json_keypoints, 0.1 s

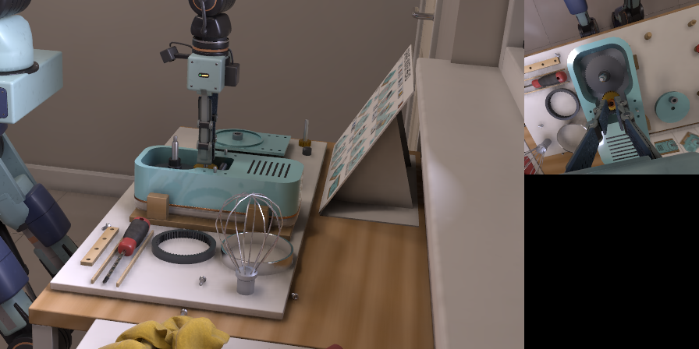R 453 -88 857, 0 0 -100, 4 100 0, 16. Base. Camera 687 -1519 1366, -8 93 -35, 99 11 6
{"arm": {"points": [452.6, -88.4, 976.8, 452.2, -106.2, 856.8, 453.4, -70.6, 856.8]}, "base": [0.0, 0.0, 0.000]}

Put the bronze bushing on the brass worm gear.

{"arm": {"points": [452.5, -88.3, 973.0, 452.2, -103.6, 853.0, 453.3, -73.0, 853.1]}, "base": [0.1, 0.1, 0.000]}
